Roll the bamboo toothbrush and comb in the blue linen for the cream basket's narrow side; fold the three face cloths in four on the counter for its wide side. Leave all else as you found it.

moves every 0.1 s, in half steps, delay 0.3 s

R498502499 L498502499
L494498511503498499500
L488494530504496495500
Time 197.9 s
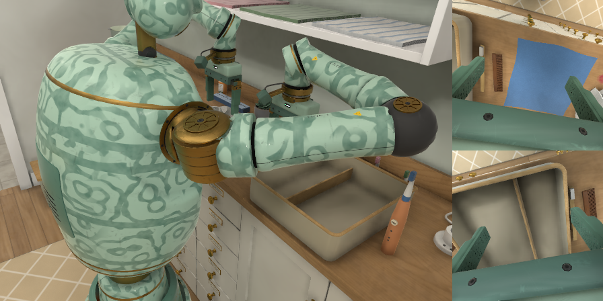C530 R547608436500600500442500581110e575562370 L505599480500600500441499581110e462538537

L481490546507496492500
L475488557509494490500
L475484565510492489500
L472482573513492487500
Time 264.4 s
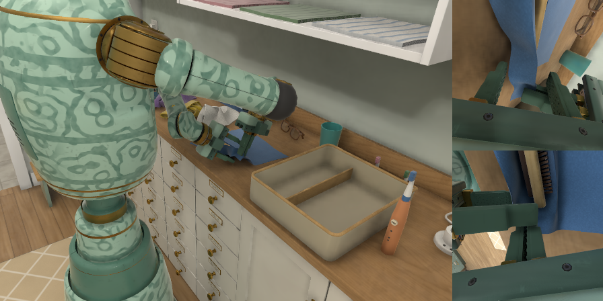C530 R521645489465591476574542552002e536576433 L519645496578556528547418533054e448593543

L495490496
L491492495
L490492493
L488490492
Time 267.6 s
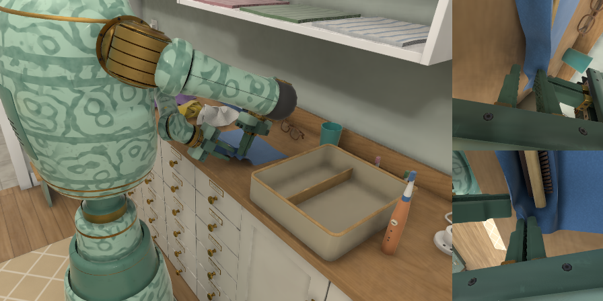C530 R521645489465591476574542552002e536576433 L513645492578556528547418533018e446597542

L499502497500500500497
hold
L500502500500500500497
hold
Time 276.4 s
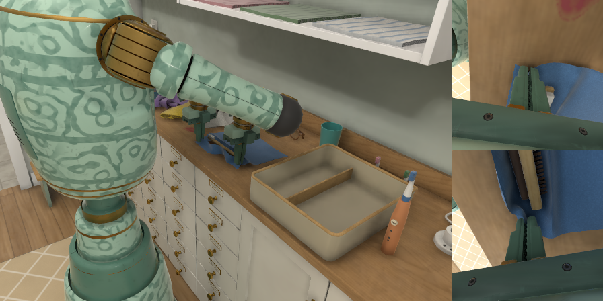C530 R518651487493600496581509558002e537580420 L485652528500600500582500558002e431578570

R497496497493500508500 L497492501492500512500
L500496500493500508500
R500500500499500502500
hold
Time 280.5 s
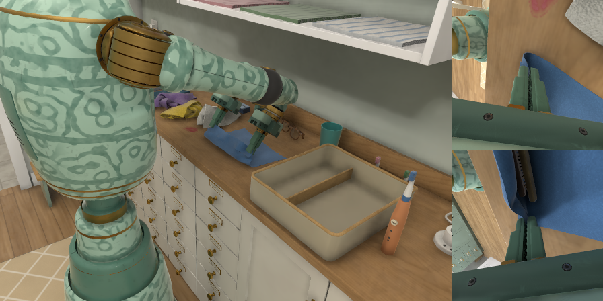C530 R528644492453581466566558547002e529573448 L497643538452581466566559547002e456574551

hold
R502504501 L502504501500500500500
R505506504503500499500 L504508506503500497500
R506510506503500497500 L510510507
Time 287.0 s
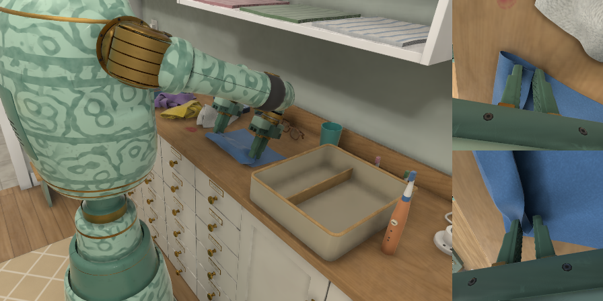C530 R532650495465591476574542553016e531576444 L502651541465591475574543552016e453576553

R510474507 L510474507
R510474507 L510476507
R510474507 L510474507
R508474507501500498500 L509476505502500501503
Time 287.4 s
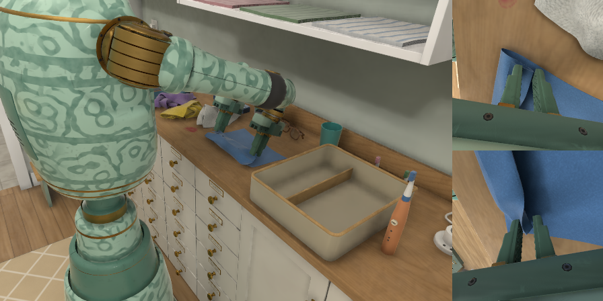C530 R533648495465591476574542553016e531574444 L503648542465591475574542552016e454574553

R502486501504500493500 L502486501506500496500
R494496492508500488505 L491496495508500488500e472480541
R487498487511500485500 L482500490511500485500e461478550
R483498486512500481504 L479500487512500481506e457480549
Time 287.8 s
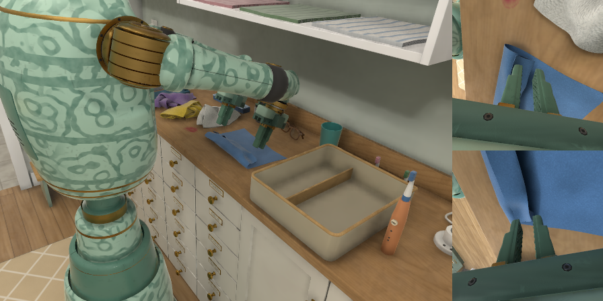C530 R536641497467591476574541553016e533570444 L505642543466591476574542553019e454571555

R482500484516500478500e522506438 L478500484516500478500
R480498483518500476503 L476498484516500476503
R481498481516500476500 L476498482516500476500
R484498484515500480500 L480496483516500478500
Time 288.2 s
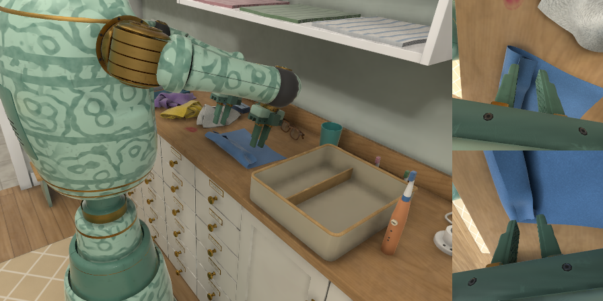C530 R533640495479597485579526556025e538570432 L501641541478596485578527556025e445567565

R485500487512500483500 L483498488512500483500
R488500492509500486500 L488500492508500488500
R493500496 L494502494504500493500
R499500497503500499503 L497502497501500498503
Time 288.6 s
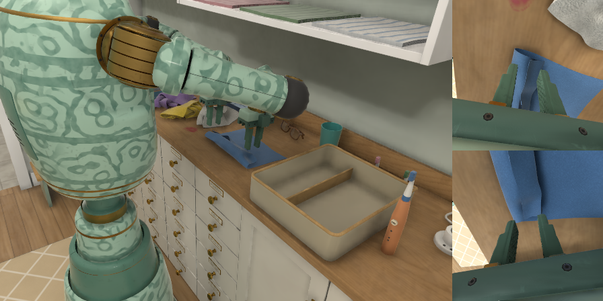C530 R529639491496600497581505558028e540571422 L497640537495600497581505558028e438566571

hold
R500502500
hold
hold
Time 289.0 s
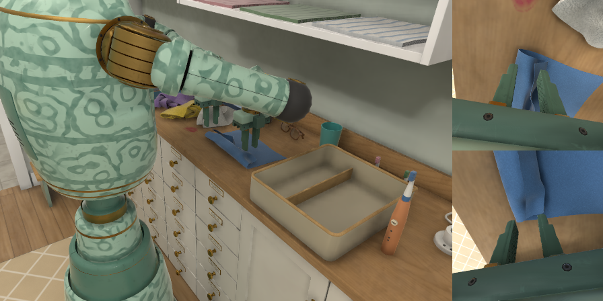C530 R528639490500600501581499558031e541572420 L495640536500600500581500558031e436566572

hold
hold
R492502512500500500506
R482504524500500500517
R478504531
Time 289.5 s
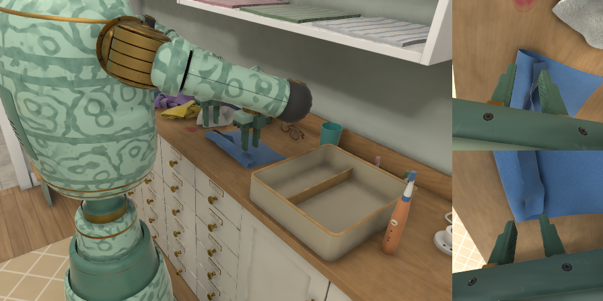C530 R528639490500600501581500558031e541572420 L495640536500600500581500558031e436566572

R477506532500500500514
R479508533
R479512531500500500506
R483520526
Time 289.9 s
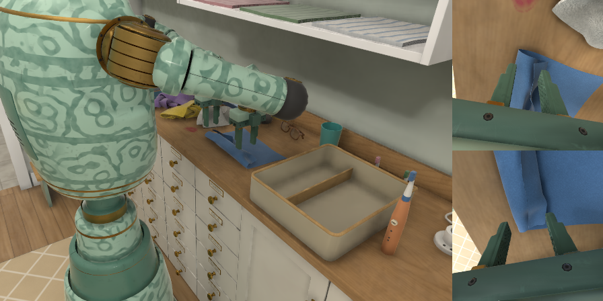C530 R524640497500600500581500558062e539572427 L495640536500600500581500558031e436566572

R488526519
R493534510
R496538505
R499532502
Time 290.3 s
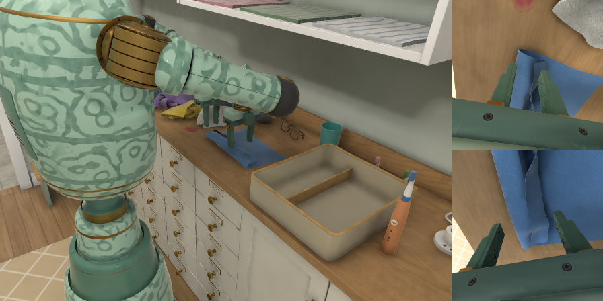C530 R520643502500600500581500558068e536575433 L495640536500600500581500558031e436566572

R498526499
R500516500
hold
hold
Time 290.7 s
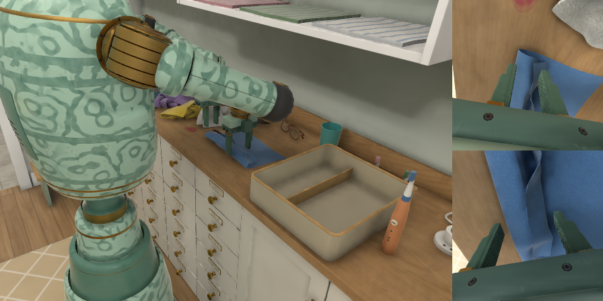C530 R520650503500600500581500558068e534579434 L495640536500600500581500558031e436566572

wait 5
R500506500
R500510500
R498510499
R498508499
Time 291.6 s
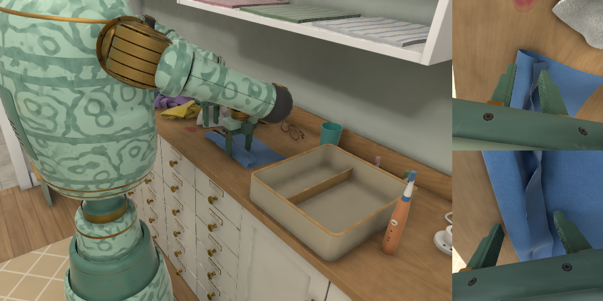C530 R520651503500600500581500558068e534579434 L495640536500600500581500558031e436566572

R500508500
hold
hold
hold
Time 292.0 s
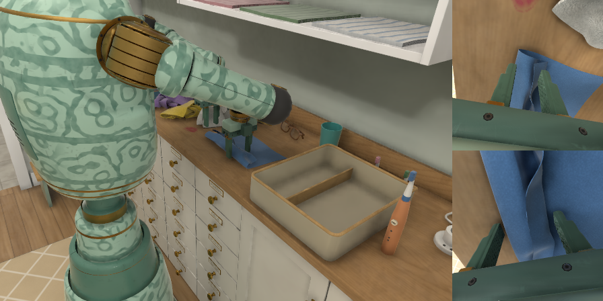C530 R520652503500600500581500558068e533580434 L495640536500600500581500558031e436566572

hold
hold
hold
hold
R500502500500500500497
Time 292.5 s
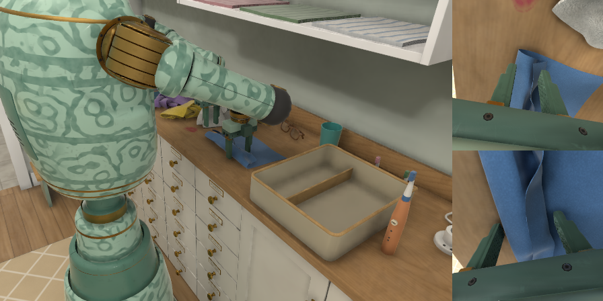C530 R520653503500600500581500558068e533580434 L495640536500600500581500558031e436566572

hold
R498502499500500500497
hold
R498502499500500500497
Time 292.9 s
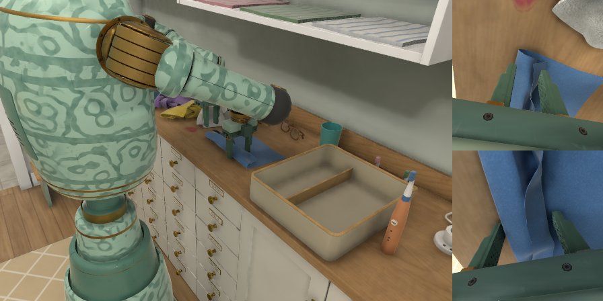C530 R520653503500600500581500558065e533580434 L495640536500600500581500558031e436566572

hold
R498502499500500500497
R496502499
R497502497500500500497
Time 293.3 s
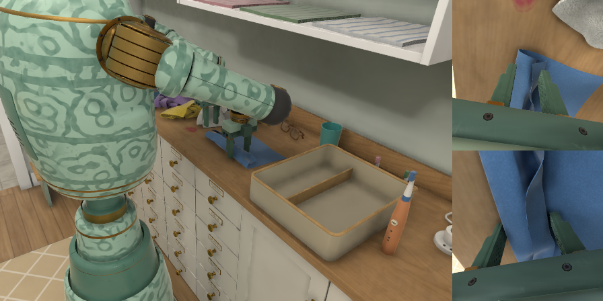C530 R520653503500600500581500558059e533580434 L495640536500600500581500558031e436566572

hold
R499502497500500500497
R496502499
R496502499500500500497
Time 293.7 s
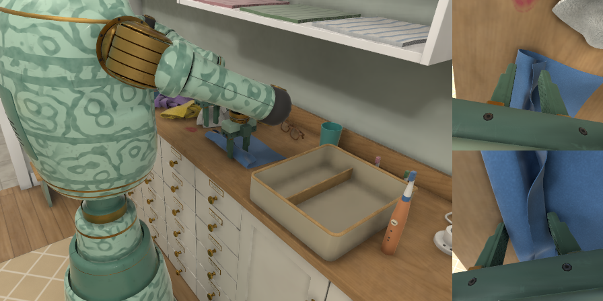C530 R519653503500600500581500558053e533580434 L495640536500600500581500558031e436566572

hold
R499502497500500500497
hold
R498502499500500500497
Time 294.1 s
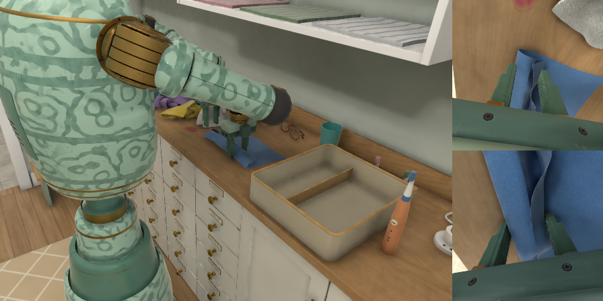C530 R519653502500600500581500558047e533580434 L495640536500600500581500558031e436566572

hold
R500502500500500500497
hold
R500500500500500500497
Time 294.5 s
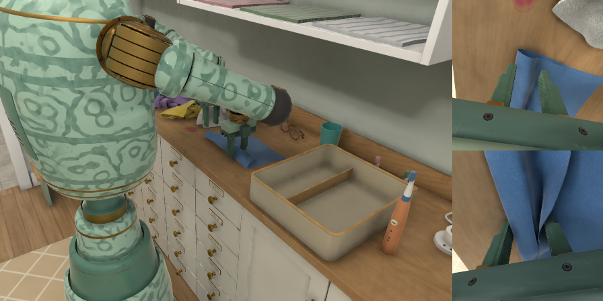C530 R519653502500600500581500558041e533580434 L495640536500600500581500558031e436566572

hold
R498502499501500498497
hold
R500502500500500500497
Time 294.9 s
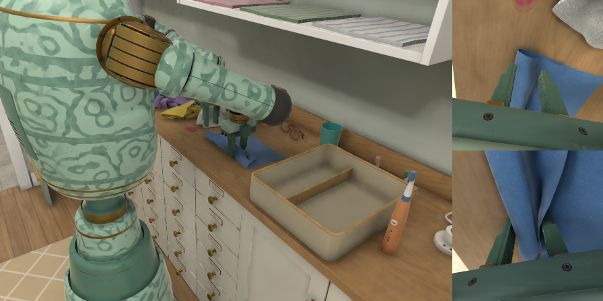C530 R519653502500600500581500558035e533580434 L495640536500600500581500558031e436566572

hold
R500502500500500500497
hold
R498502499500500500497
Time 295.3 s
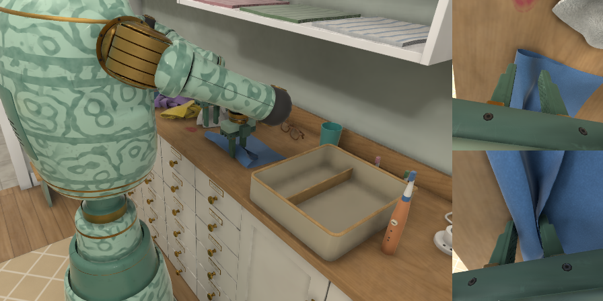C530 R519653502500600500581500558029e533580434 L495640536500600500581500558031e436566572

hold
R498502499500500500497
hold
R500502500500500500497
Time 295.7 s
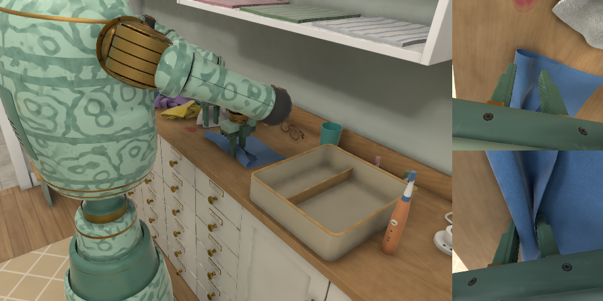C530 R519653502500600500581500558023e533580434 L495640536500600500581500558031e436566572

hold
R500502500500500500497
hold
hold
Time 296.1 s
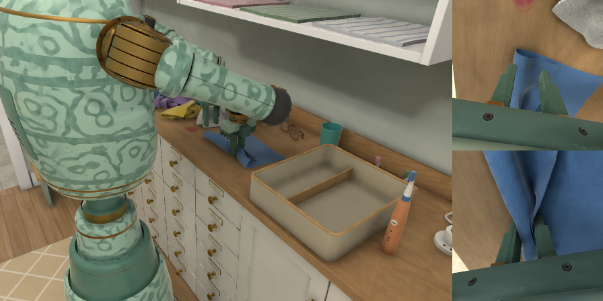C530 R519653502500600500581500558018e533580434 L495640536500600500581500558031e436566572

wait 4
R497500497496500505500
R493500496493500510500
R491498495491500514500
R491498495491500516500
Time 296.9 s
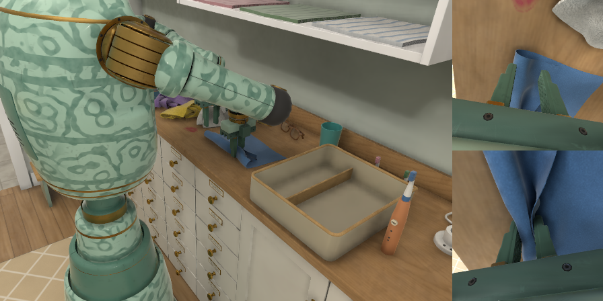C530 R519653502500600500581500558017e533580434 L495640536500600500581500558031e436566572

R490498493488500517500
R489498490486500518500
R486496491484500522500
R484496491484500524500
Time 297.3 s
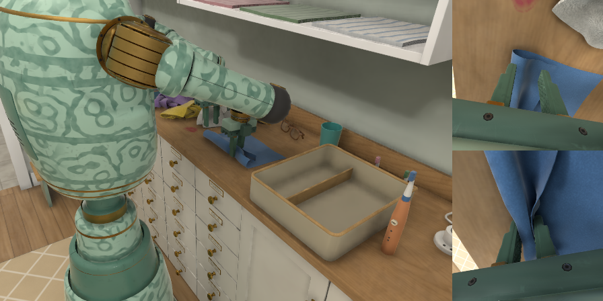C530 R517652501489599493581513558017e533579437 L495640536500600500581500558031e436566572

R485496489484500524500
R485498489481500525500
R486498491481500525500
R486496491484500524500
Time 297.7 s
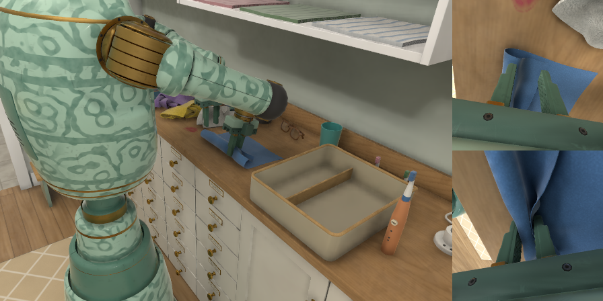C530 R514651499473594481577533555017e531579441 L495640536500600500581500558031e436566572

R488496492484500522500
R490498493485500520500
R489500494488500519500
R491500495491500516500
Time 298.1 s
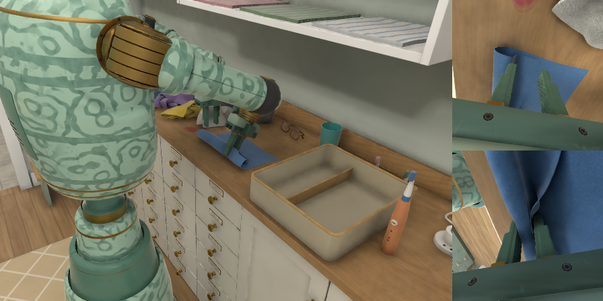C530 R511650497458586470570552550017e528579446 L495640537500600500581500558031e436566572

R494500494490500511500
R493500496491500510500
R496502499496500507500
hold
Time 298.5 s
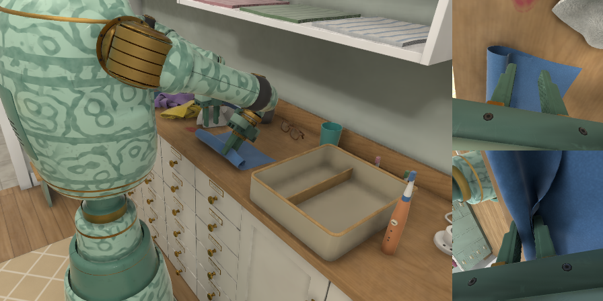C530 R509649495445574462561567543017e522579453 L495640536500600500581500558031e436566572

R500502500
hold
hold
R500500500500500500503
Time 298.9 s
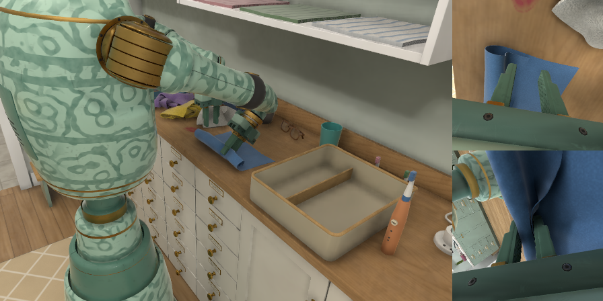C530 R508649495442571459558570541017e521579455 L495640536500600500581500558031e436566572

R500498500500500500508
R500498500
hold
hold
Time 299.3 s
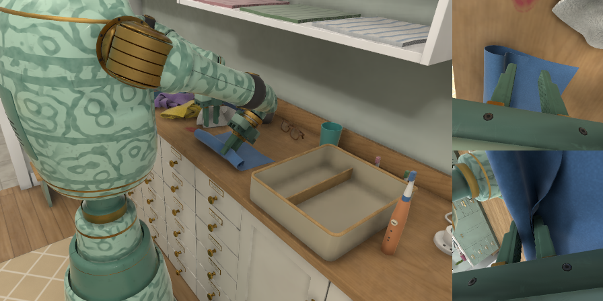C530 R508649495443571459558570541025e521579455 L495640536500600500581500558031e436566572

R502502501
R505498504
R508494507
R510492509
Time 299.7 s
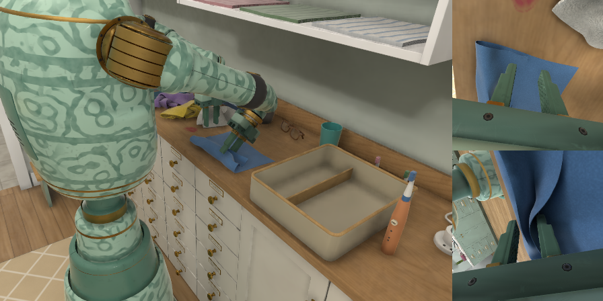C530 R508649495443571459558570541025e521579455 L495640536500600500581500558031e436566572

R510492509
R512492508
R512492508
R513492511
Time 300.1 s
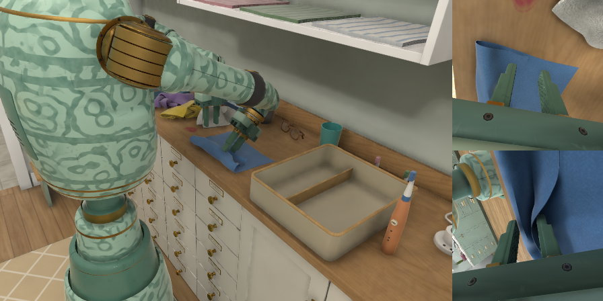C530 R510647496442571459558570541025e520578457 L495640536500600500581500558031e436566572

R513492511500500500503
R510488509504500495500
R508486507508500488503
R508482507511500485500
